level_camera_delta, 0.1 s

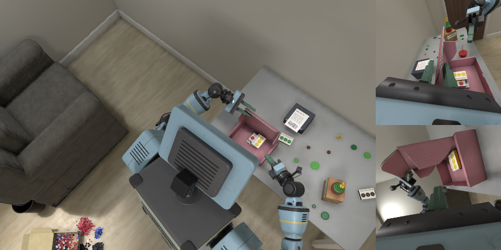R 158 1521 396, -44 37 82, 18 93 -33, 0. L 94 1454 608, 81 31 -49, -58 52 -63, 23. Base. Camera 1689, -14 92 36, 99 15 0

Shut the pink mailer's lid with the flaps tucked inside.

R494476520504514500512 L469490521499500501505 B500500500
